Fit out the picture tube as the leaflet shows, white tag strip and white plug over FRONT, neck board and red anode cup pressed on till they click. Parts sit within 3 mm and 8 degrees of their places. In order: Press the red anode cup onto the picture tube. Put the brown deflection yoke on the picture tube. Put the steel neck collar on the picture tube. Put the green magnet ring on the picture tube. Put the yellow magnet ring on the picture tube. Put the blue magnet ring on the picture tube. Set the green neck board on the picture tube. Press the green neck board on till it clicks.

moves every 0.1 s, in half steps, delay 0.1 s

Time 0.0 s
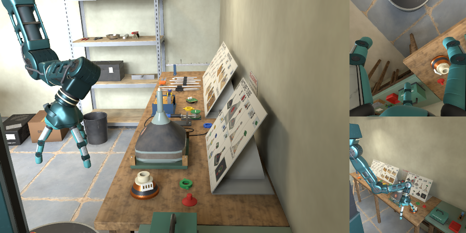C521 R422604447500600500595500530148t500416653i573542653m427542653e392549499

hold
R497494482500492500500t500506500i495497500m505497500
R495486455500478500500t500512500i490494500m510494500
R491480426500462500500t500511500i490494500m510494500
R489474405500450500500t500508500i491495500m509495500
R488470396500440500500t500506500i491495500m509495500
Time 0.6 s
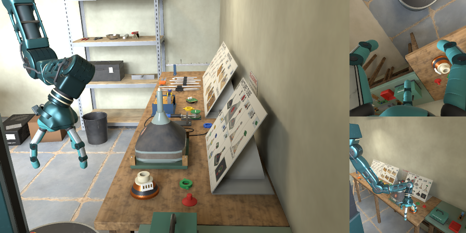C521 R420600434500600501585500553125t500429653i561535653m439535653e393546493

R488468394498434499500t500505500i491495500m509495500
R488470394498432499500t500506500i491495500m509495500
R488470394498432499500t500507500i491495500m509495500
R488468394498434499500t500508500i490494500m510494500
R488468394498438499500t500508500i490494500m510494500
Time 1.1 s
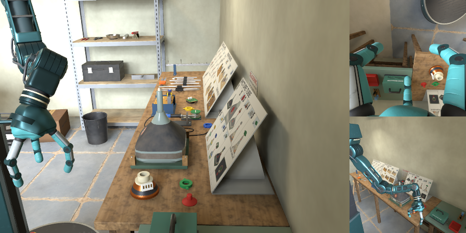C521 R417593408500600501545499589099t500438653i549528653m451528653e392541482

R490472403498446499500t500508500i490494500m510494500
R492476416499456498500t500508500i490494500m510494500
R494484444499472498500t500508500i489494500m511494500
R497492476498488499500t500510500i489494500m511494500
Rt500512500i489494500m511493500
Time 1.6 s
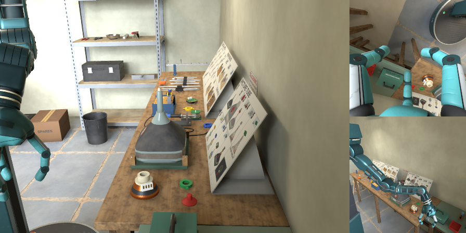C521 R415587387500600501507499600063t500453653i531518653m469518653e391529466

R503500505498500499500t500512500i489493500m511493500
Rt500513499i495497499m506497499
Rt500513499i494497499m506497499
Rt500513500
Rt500506498i490494496m510494496
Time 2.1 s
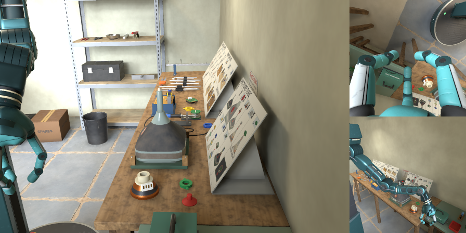C521 R415587388500600500507500600032t500474652i520512652m480511652e391530466

Rt500499500i500500501m500500501
R500498500t500502500i500500501m500500501 B501500502
Rt500519493i481489489m519489489 B505500508
Rt500500501i501501500m499501500 B511500518
Rt500497502 B517500530
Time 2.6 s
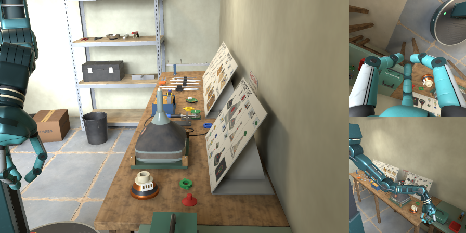C521 R418587389500600500506500600005t500486649i508505647m492505647e392530467

R507500504 B523501541
R507500504m495503502 B529501550
B535502558
R503500503 B539502565
B542503572
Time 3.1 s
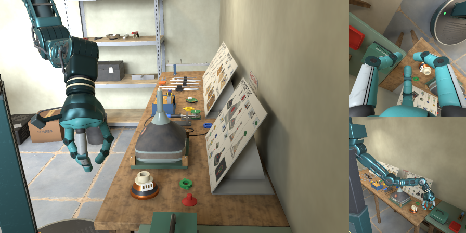C521 R458587412500600500486500599026t500478652i519511652m482511652e417530484

B545503576
B547504579
B549504581
B549504581
B548504579
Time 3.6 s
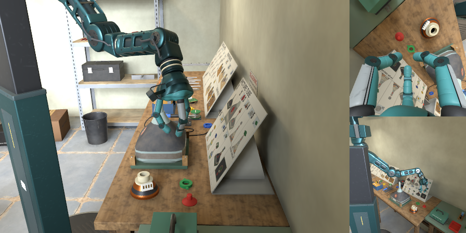C521 R507587460500600500458500591026t500478652i519511652m482511652e447530517

B546503576
B543503573
B540503568
B536503561
B532502551
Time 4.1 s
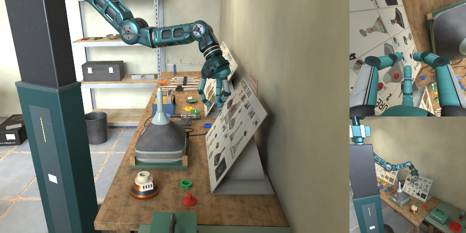C521 R534587508500600500437500578026t500478652i519511652m482511652e462530546

B526502542
B520501533
R497498495 B514501523
B508501512
R498500493 B500501505
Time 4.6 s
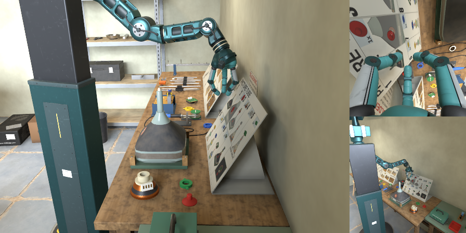C521 R544587537500600499428500569026t500478652i519511652m482511652e468530568

B491501502
B480501502
B470501504
B461500506
B453500506
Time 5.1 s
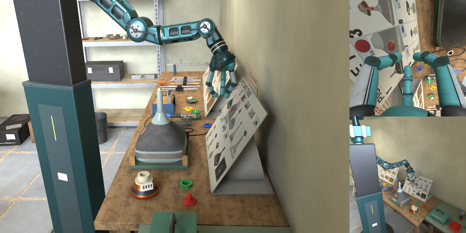C521 R541587527500600499428500570026t500478652i519511652m482511652e465530561

B446500504
B440500503
B435500504
B432500503
B430499503
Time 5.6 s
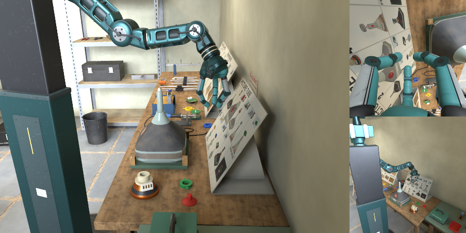C521 R528587496500600500428500569026t500478652i519511652m482511652e452530527

B430499503
B430499501
B433499500
B438499500
B443500499
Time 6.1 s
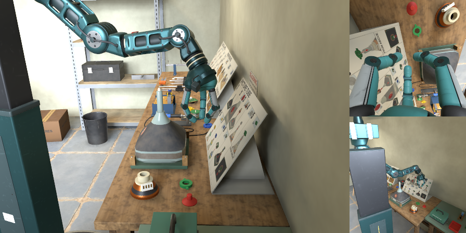C521 R516587466500600500427500569026t500478652i519511652m482511652e441530500

B450500498
B458500500
B467499501
B476500500
B486500498
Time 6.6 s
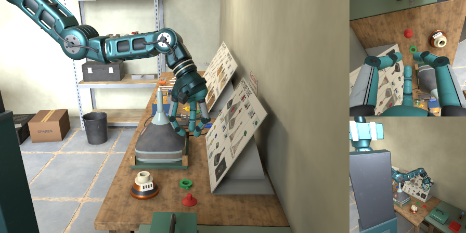C521 R507587444500600500427500569026t500478652i519511652m482511652e432530477

hold
hold
hold
hold
hold
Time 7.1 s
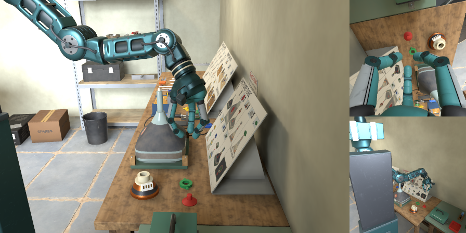C521 R507587443500600500427500569026t500478652i519511652m482511652e430530474

hold
hold
hold
hold
R499502502
